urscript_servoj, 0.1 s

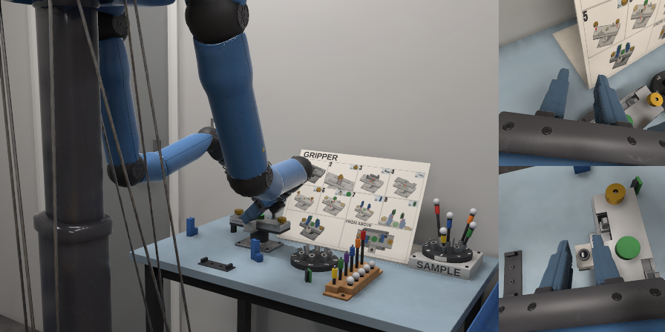R joints -24 20 70 45 -83 95, 473 126 102, -18 68 -71, 97 26 0, 29. L joints 10 2 103 29 -65 142, 593 209 168, 68 -32 -66, -43 -90 0, 34. Torso joints 817. Base. Camera -595 -1072 549, 65 73 -18, 75 -66 1
servoj([-0.4117, 0.3406, 1.2174, 0.7816, -1.4569, 1.6659]) # right
rq_move(177) # right
servoj([0.1785, 0.0393, 1.7923, 0.5005, -1.1398, 2.4788]) # left
rq_move(161) # left
set_torso([0.817])
set_base([0.000, 0.000, 0.0000])

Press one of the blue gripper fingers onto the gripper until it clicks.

servoj([-0.3708, 0.2922, 1.3533, 0.7793, -1.5333, 1.7104]) # right
rq_move(161) # right
servoj([0.1771, 0.0376, 1.7959, 0.4989, -1.1403, 2.4806]) # left
set_base([0.000, 0.000, -0.0001])
